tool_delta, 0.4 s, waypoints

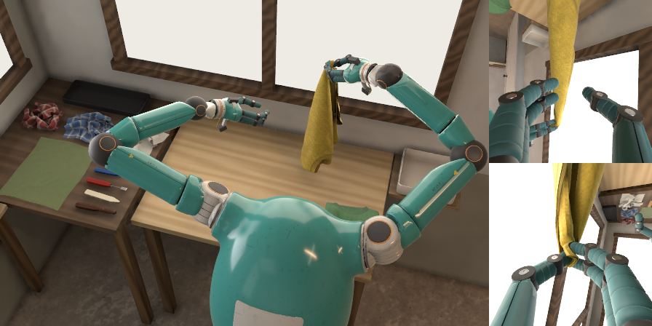R 243 1128 1385, -56 41 72, -70 24 -67, 0, tips 0 -5 142, 12 7 144, -12 6 144. L 23 1269 1342, 83 41 38, -41 -1 91, 32, tips 0 25 146, 12 -24 147, -12 -24 147. Base. Camera 2407, -2 75 66, 100 2 0

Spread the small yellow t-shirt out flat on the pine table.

R500500500t500514493i500488494m500488494 L500500500500500500499t500500500i500501500m500500500
